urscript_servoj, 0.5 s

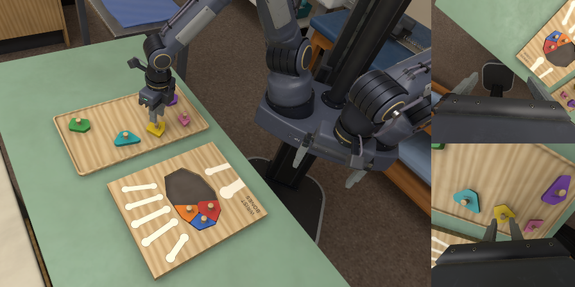R joints 15 23 -38 105 1 41 48, 321 -500 72, 0 0 -100, -99 15 0, 26. L joints -40 38 -3 80 -15 75 43, 445 -37 240, 0 0 -100, 0 -100 0, 110. Torso joints 518. Base. Camera 946 -199 787, -64 -11 -76, -35 93 16
servoj([0.2625, 0.3984, -0.6668, 1.8287, 0.0232, 0.7206, 0.8455]) # right
rq_move(194) # right
servoj([-0.6906, 0.6664, -0.0496, 1.3913, -0.2552, 1.3097, 0.7427]) # left
rq_move(0) # left
set_torso([0.518])
set_base([0.000, 0.000, 0.0000])

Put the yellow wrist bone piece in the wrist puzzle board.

servoj([0.2743, 0.4112, -0.6605, 1.8282, 0.0321, 0.7099, 0.8370]) # right
set_base([0.000, 0.000, -0.0001])
